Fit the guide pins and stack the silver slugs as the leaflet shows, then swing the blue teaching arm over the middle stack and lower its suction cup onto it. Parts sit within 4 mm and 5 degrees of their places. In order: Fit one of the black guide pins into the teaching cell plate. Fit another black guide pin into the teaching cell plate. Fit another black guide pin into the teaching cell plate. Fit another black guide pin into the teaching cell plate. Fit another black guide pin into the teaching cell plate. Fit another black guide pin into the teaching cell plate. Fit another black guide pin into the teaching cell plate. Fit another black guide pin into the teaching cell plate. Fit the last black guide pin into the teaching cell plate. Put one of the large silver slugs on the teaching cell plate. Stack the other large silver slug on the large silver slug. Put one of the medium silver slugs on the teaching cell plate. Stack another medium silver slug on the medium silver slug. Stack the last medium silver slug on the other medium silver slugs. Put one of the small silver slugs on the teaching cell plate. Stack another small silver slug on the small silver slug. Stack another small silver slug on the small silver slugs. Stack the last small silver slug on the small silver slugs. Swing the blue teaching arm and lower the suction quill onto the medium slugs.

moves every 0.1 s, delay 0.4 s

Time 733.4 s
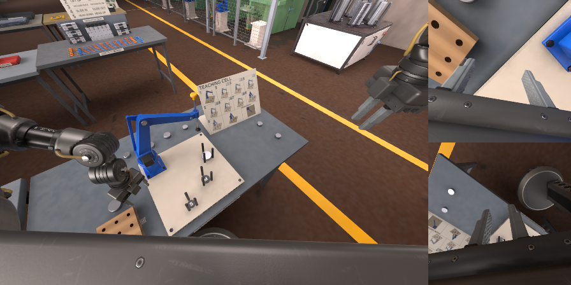C552 R599568320500600500494500400028e634494269 L418652296500600500542500591080e364554298 E502552

L469505496500494500500
L484503499
L494501500
hold
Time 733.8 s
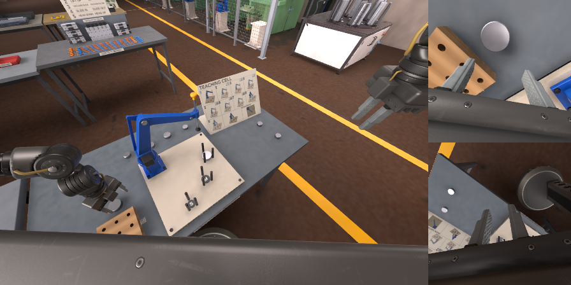C552 R599568320500600500494500400028e634494269 L396656290500600500529500596080e347555271 E502552

hold
hold
L501508500
L502517501
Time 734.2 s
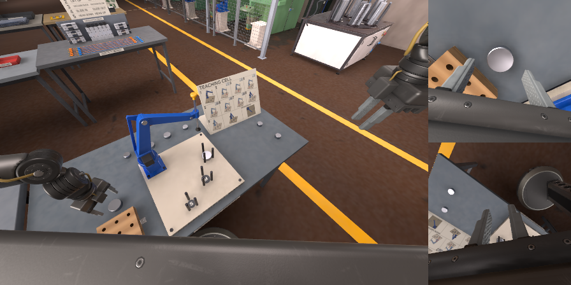C552 R599568320500600500494500400028e634494269 L387658289500600500524500597080e344555262 E502552

L501524501
L500525501
L500522500
L500516499
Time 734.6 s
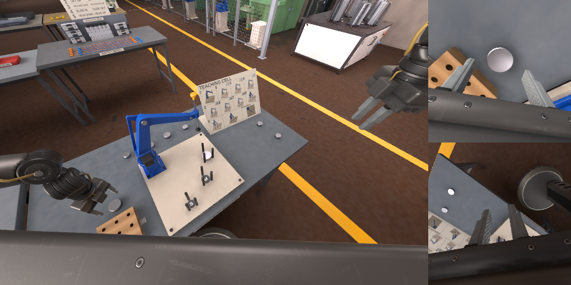C552 R599568320500600500494500400028e634494270 L387659289500600500524500597080e344555262 E502552

L500509499
L500503500
hold
L500499500500500500460
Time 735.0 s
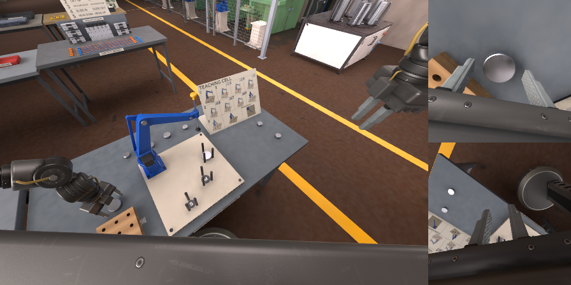C552 R599568320500600500494500400028e634494269 L388668290500600500524500597080e346559267 E502552

L500500500500500500460
L500500500500500500460
L500500500500500500460
L500500500500500500460
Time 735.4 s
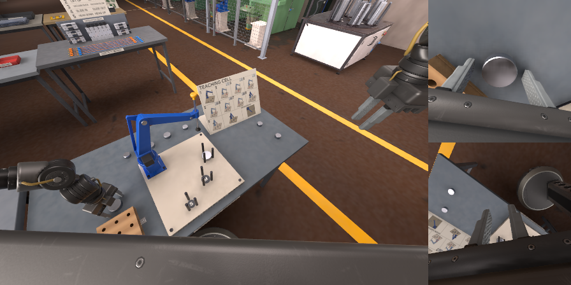C552 R599568320500600500494500400028e634494269 L388671290500600500524500597080e346560268 E502552

L500500500500500500490
L500500500500500500490
L500500500500500500490
hold
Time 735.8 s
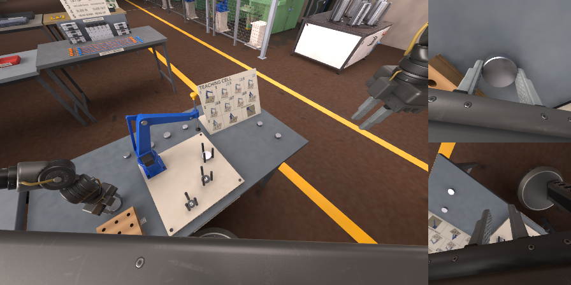C552 R599568320500600500494500400028e634494269 L388671290500600500524500597053e346560268 E502552

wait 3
L500490500
L502480500
L509476502500502500500
L520477504500504500500
L533477507500506501500
L544477510500508501500
L550478513499509500500
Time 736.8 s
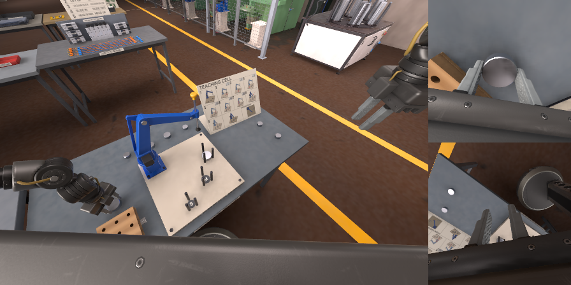C552 R599568320500600500494500400028e634494269 L388667290500600500524500597053e346559266 E502552

L552479514499510500500
L552480515500510500500e543493562
L551482517500509500500e548490559
L551483520500509500500e552489554
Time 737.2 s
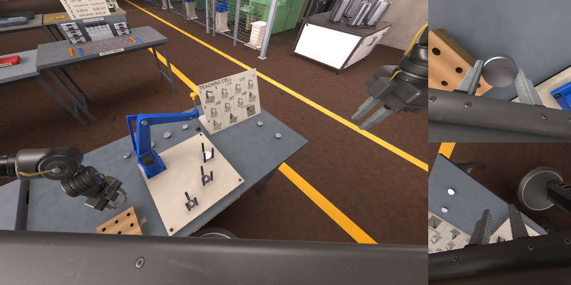C552 R600568320500600500494500400028e634494270 L400658292499600501532500595053e350557276 E502552

L550485523500509500500e552490546
L549487527500509500500e550489539
L547489530500509499500e547489530
L546491533500508499500e544488526
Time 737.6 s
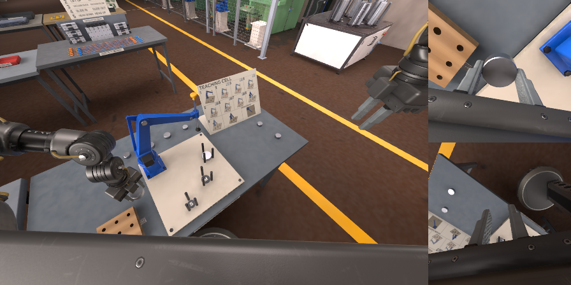C552 R599568320500600500494500400028e634494269 L420650299500600500544500590053e366555301 E502552

L544492536500508499500e542492521
L542494538500509500500e539494519
L541494539500509500500
L540496539501509500500
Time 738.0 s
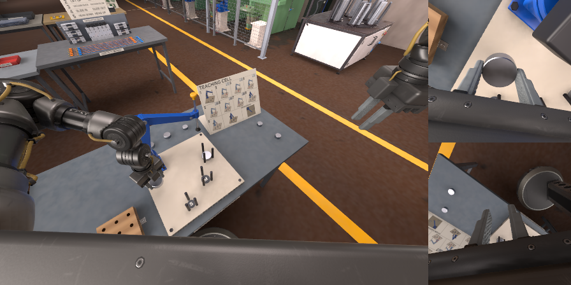C552 R599568320500600500494500400028e634494269 L440645309499600500555500584053e386551318 E502552

L540496539501509500500
L542496539501509499500
L542495538500509499500e544493508
L541496536500509500500e550487506
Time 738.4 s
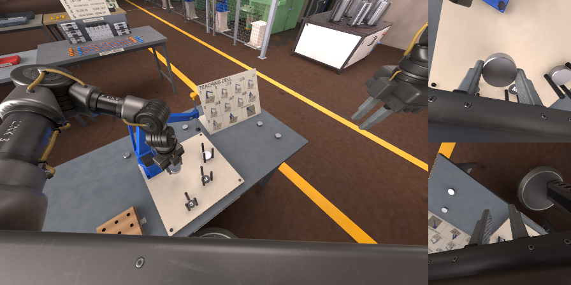C552 R599568320500600500494500400028e634494269 L458642325499600499565501576053e403548326 E502552

L540495534501509500500e551486503
L533495527501507500500
L523496519501505500500
L511498510
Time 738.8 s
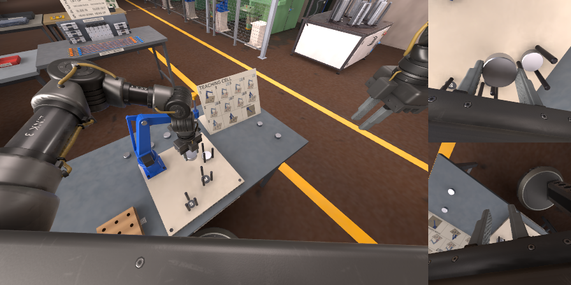C552 R599568320500600500494500400028e634494269 L474641341500600499574501567053e420546330 E502552

hold
hold
hold
hold
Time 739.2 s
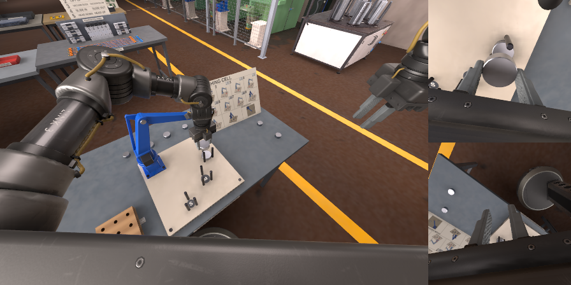C552 R599567320500600500494500400028e633493269 L487638352499600499581501559053e437541331 E502552

L501505498
L500511498
L500514498
L499514500
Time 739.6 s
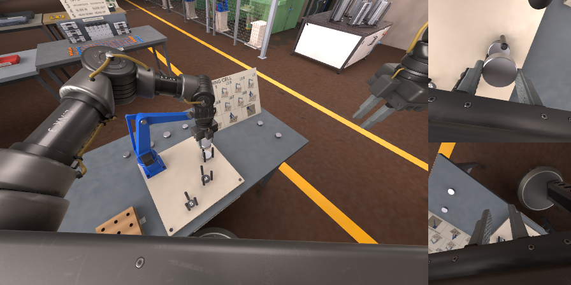C552 R599567320500600500494500400028e634494269 L489638353500600500581500559053e439542331 E502552

L500519500
L500525500
L500529499
L499529500
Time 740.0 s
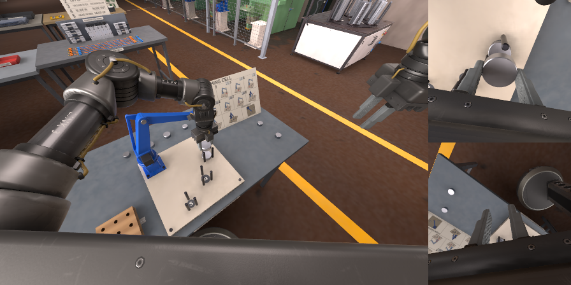C552 R599567320500600500494500400028e634494269 L489642353499600500581501559053e439544331 E502552

L500522500
L500514500
L500507500
hold
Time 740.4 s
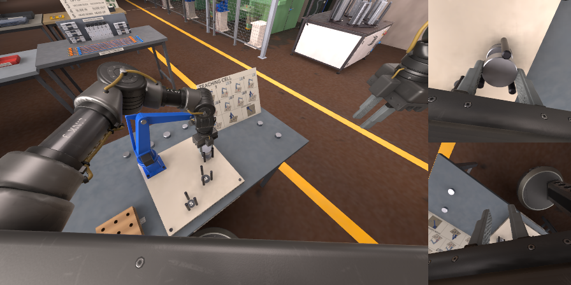C552 R599567320500600500494500400028e634494269 L488651353499600500581501559053e441551331 E502552

hold
hold
L500500499500500500513
hold
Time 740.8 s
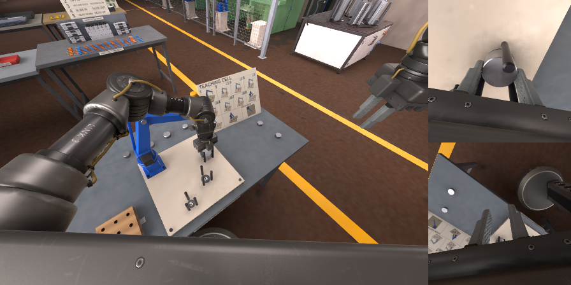C552 R599567320500600500494500400028e634494269 L489658353499600500581500559053e442556331 E502552

L500500500
hold
hold
hold
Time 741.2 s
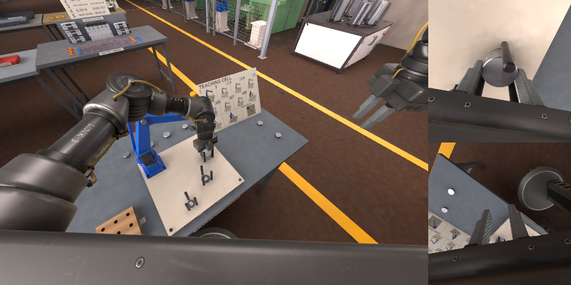C552 R599567320500600500494500400028e634494269 L489658353500600500581500559062e442556331 E502552

L500488500
L500476500
L500465500
L499461499500500500505
L497462499500498500500
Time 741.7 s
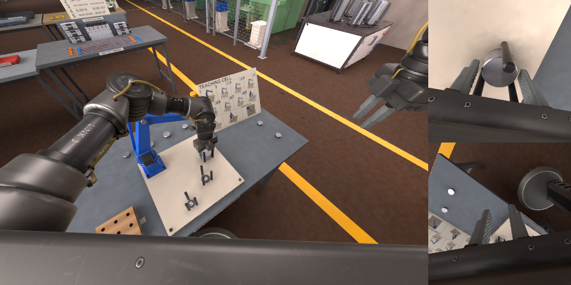C552 R599567320500600500494500400028e634494269 L489658353500600500581500559066e442556331 E502552

L492466499499495500500
L486462499499490500500
L480455499500487500500
L477450499500485500500e475458493
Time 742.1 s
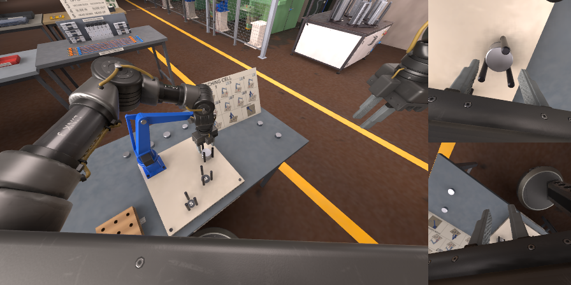C552 R599567320500600500494500400028e634494269 L488644353500600501581500559066e439547331 E502552

L476450498499484500500e478458491
L476449499499483500500e478457488
L475450500500483500500e478457485
L474450502500484500500e479461484
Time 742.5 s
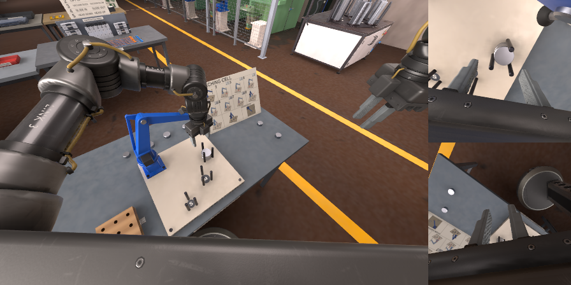C552 R599567320500600500494500400028e634494269 L482627352500600501571500570071e432536330 E502552

L473451502499484500500e481460481
L473453503499484500500e483463480
L474455504500485500500
L479465505500488501500e490476484
